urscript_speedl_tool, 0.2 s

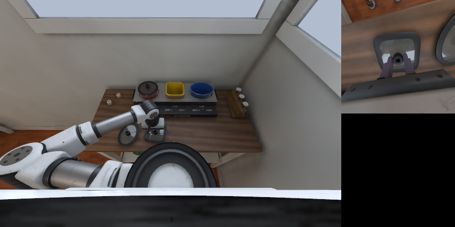R -89 623 277, 0 100 0, -100 0 -1, 27. Base. Head 0 57. Camera 1455, 0 84 54, 100 0 0

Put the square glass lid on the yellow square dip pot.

speedl(in_tool([-0.002, -0.002, -0.047, 0.00, 0.00, -0.02]), a=5)
rq_move(254)
set_base([0.000, 0.000, 0.00])
set_head([0.00, 0.00])
